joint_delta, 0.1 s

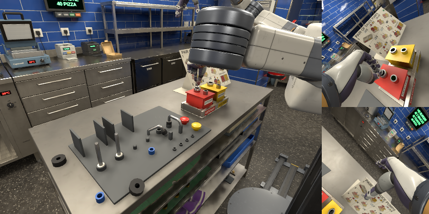R joints 113 24 -68 72 -107 101 -136, 623 -124 445, 0 0 -100, 100 0 0, 96, tips 15 -12 123, 21 106 124, 4 106 125, -13 107 122, -28 104 102. L joints 107 46 -109 120 78 -28 26, 486 21 165, 11 -24 -96, -50 83 -26, 12, tips 15 -32 124, 24 -58 126, 6 -60 125, -10 -42 56, -22 -42 51. Torso joints 661. Base. Camera 233 792 421, 46 -77 -45, -86 -51 0

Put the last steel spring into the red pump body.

L485511500506471523507488t501487496i499507498m500505498r500501501l500500500 B500500500
